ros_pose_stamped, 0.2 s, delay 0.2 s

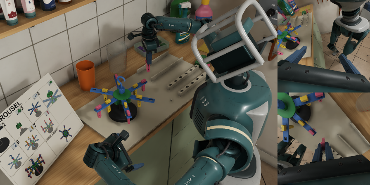R 406 -370 213, -1 1 -100, 44 -90 -1, 11. L 348 173 185, -37 -71 -60, -65 66 -38, 110. Base. Camera 138 927 1091, 19 -75 -63, -97 -24 0
right_pose: {position: {x: 0.4057, y: -0.3702, z: 0.2128}, orientation: {x: -0.974, y: -0.228, z: 0.004, w: 0.004}}
right_gripper: {position: 0.0108}
left_pose: {position: {x: 0.3478, y: 0.1732, z: 0.1848}, orientation: {x: 0.264, y: -0.853, z: 0.320, w: 0.316}}
left_gripper: {position: 0.1100}
base: {forward: 0.0000, left: 0.0000, turn_left: 0.000}

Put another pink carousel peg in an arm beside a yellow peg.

right_pose: {position: {x: 0.4949, y: -0.3048, z: 0.2133}, orientation: {x: -0.991, y: -0.131, z: -0.001, w: 0.001}}
right_gripper: {position: 0.0000}
left_pose: {position: {x: 0.3479, y: 0.1735, z: 0.1846}, orientation: {x: 0.264, y: -0.853, z: 0.320, w: 0.316}}
